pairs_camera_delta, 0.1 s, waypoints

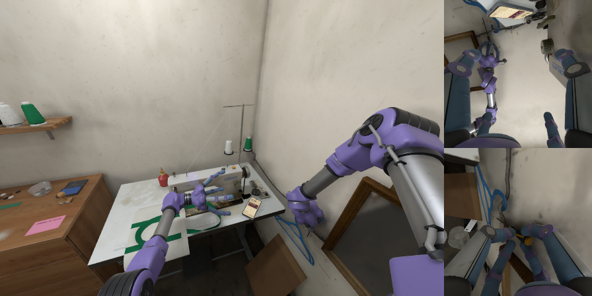R 486 385 793, 58 59 55, 76 -15 -64, 23, tips 0 -21 179, 24 -2 180, -2 22 180, -21 0 179. L 17 240 798, 97 -12 20, -19 10 98, 195, tips 0 110 179, 110 0 179, 0 -110 179, -110 0 179. Camera 1556, 0 -87 -48

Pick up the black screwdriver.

R: position x=+0 y=-23 z=-12 rotation rx=+0.0 ry=-0.1 rz=+0.0 grip=-1 thumb thumb_x=+0 thumb_y=+0 thumb_z=+0 index index_x=+0 index_y=+12 index_z=-1 middle middle_x=+7 middle_y=-1 middle_z=+0 ring ring_x=+0 ring_y=+0 ring_z=+0 | L: position x=-1 y=+0 z=+0 index index_x=+0 index_y=+0 index_z=+0 middle middle_x=+0 middle_y=+0 middle_z=+0 ring ring_x=+0 ring_y=+0 ring_z=+0
